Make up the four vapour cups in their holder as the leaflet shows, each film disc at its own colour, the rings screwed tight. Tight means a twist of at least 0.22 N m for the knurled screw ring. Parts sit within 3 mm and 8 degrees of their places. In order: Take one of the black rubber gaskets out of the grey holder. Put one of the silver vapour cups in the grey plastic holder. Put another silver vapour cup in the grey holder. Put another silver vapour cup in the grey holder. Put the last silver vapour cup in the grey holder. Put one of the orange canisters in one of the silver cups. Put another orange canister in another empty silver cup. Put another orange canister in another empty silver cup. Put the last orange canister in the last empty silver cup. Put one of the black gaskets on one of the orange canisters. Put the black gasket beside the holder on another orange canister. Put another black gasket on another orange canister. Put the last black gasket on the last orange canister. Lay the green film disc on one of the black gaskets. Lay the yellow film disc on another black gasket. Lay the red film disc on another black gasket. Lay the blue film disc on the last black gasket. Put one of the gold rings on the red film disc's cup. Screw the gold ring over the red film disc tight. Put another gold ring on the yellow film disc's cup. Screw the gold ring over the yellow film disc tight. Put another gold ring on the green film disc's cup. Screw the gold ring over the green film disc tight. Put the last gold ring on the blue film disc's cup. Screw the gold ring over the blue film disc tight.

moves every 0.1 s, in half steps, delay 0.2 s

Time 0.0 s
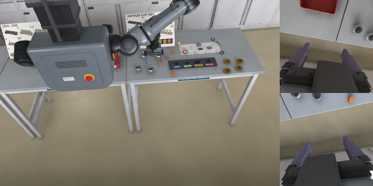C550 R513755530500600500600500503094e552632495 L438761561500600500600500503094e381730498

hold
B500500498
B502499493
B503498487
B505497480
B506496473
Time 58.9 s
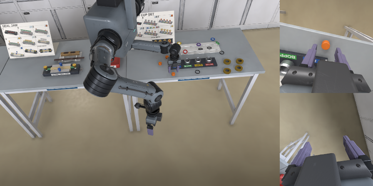C550 R506761407500600500469500405094e461638382 L552807557500600500400500493054e465750581

hold
L502502501
L503514500
L503528500
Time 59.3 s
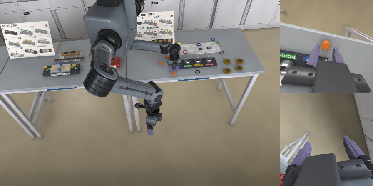C550 R506761407500600500469500405094e461638382 L552807557500600500400500493039e465750581

L500530500
L500522500
hold
L500502500
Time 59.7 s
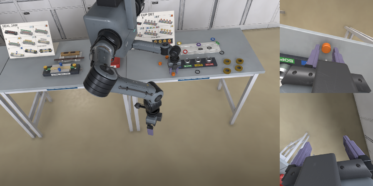C550 R506761407500600500469500405094e461638382 L552812557500600500400500493039e466750582

hold
hold
L500500500500500500484
hold
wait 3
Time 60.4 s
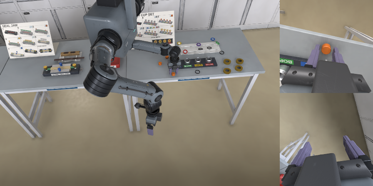C550 R506761407500600500469500405094e461638382 L552813557500600500400500493039e466750583

hold
L502490501
L508470503500500500494
L527452510
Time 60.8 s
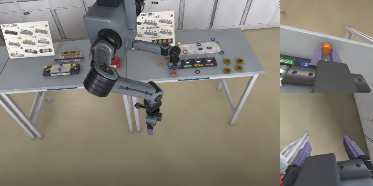C550 R506761407500600500469500405094e461638382 L552813557500600500400500493027e466750583

L555444519
L578450528
L590466535
L594482537
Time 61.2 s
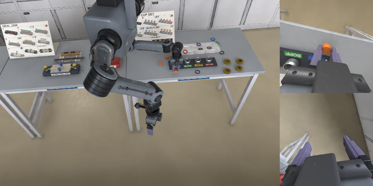C550 R506761407500600500469500405094e461638382 L558804559500600499400500493027e470751577

L597490540
L597494540
L597498540
L597500540
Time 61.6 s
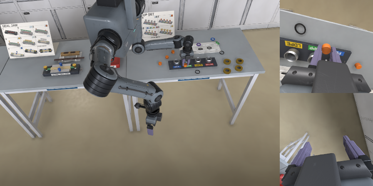C550 R506761407500600500469500405094e461638382 L579799567499600499400499493027e490752573

L597500540
L597498540
L595498538
L592500536
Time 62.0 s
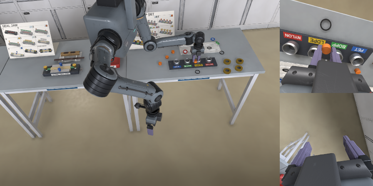C550 R506761407500600500469500405094e461638382 L600799576499600500400499493027e510749575

L588500535
L572498529
L552498520
L529502511
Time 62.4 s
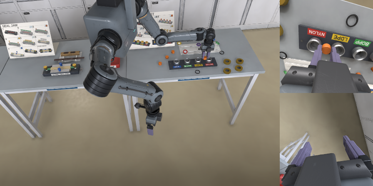C550 R506761407500600500469500405094e461638382 L620799585499600500400499493027e531741581

L511502505
L502500501
hold
hold
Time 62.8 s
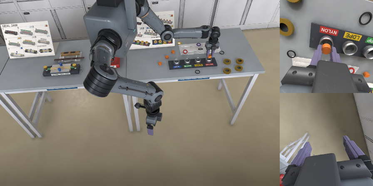C550 R506761407500600500469500405094e461638382 L628799588500600500400500493027e538735584

hold
L500510500
L500520500
L500528500
L500530500
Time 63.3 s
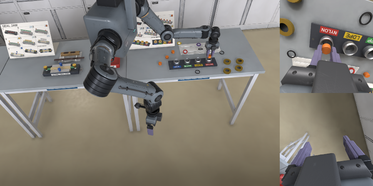C550 R506761407500600500469500405094e461638382 L628800588500600500400500493027e538735584

L500522500
L500512500
hold
hold
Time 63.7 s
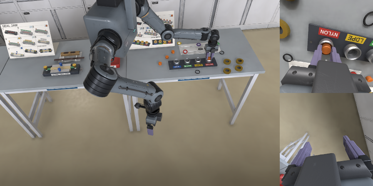C550 R506761407500600500469500405094e461638382 L628805588500600500400500493027e539735584

L500502500500500500514
L500502500499500502512
hold
hold
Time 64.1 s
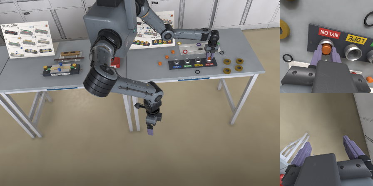C550 R506761407500600500469500405094e461638382 L628806588500600500400499493027e540734584

hold
hold
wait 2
L483488496
L465476490
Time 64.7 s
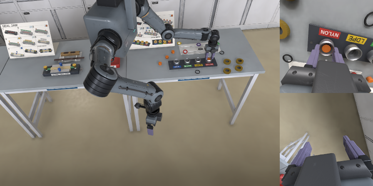C550 R506761407500600500469500405094e461638382 L628806588499600499400499493039e540734584

L437476482
L413480477
L404490476
L412496479
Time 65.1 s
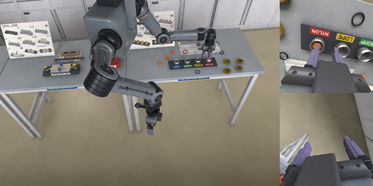C550 R506761407500600500469500405094e461638382 L618801585500600499400500493039e531740582

L434498482500500500500
L455498488
L477500494
hold
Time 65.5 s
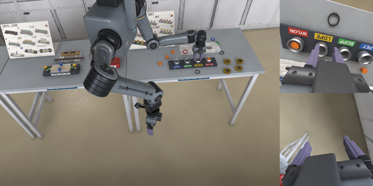C550 R506761407500600500469500405094e461638382 L601800580500600499400500493039e513749577

hold
B500500501
B497500510
B493499525
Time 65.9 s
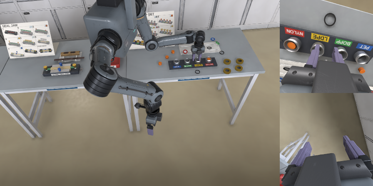C550 R506761407500600500469500405094e461638382 L599800580500600499400500493039e510749576

B489498542
B486498555
B484497562
B483496564
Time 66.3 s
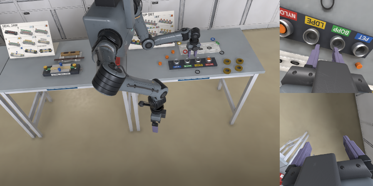C550 R513761412500600500478500402094e468638383 L590800593500600499401500484039e503749580

B484497561
B487498552
B491498537
B495499520
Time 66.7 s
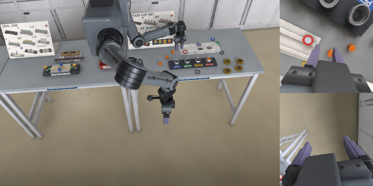C550 R525761425500600500497500400094e487638388 L567800617500600499406500466039e484749588

hold
hold
hold
hold
